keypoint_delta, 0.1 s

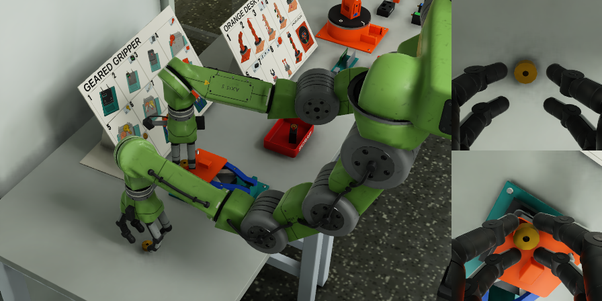R -106 1186 1274, 1 100 1, -6 0 100, 11, tips 18 -14 146, 18 13 147, -18 14 147, -18 -14 146. L -188 1235 1070, 0 100 0, 87 0 -50, 34, tips 18 25 146, 18 -25 146, -18 -25 147, -18 25 146. Base. Camera 2130, 0 67 74, 100 0 0

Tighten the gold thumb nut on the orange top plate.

R500504500502499505500499495t500503500i500496500m500496500r500503500 L500500500496500502504500498t500500500i500500500m500500500r500500500
